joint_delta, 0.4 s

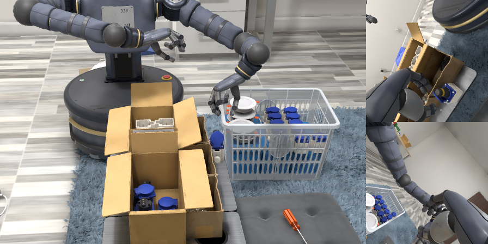R joints 105 12 -104 86 5 33 77, 452 205 611, 2 66 -75, -40 69 60, 30, tips 15 24 124, 24 69 125, 6 69 125, -10 40 66, -22 39 60. L joints 54 54 -34 76 98 -94 -97, 565 363 446, 34 -2 -94, 26 96 7, 29, tips 15 -25 124, 24 -69 125, 7 -69 125, -9 -40 62, -22 -40 57. Torso joints 154. Camera 1984 111 1254, -86 7 -51, 7 100 1

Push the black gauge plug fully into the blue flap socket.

R500500500500500500500499t500500499i500500500m500500500l501500499 L461548541562519545474499t500500500i500500500m500500500r500500503l500500502
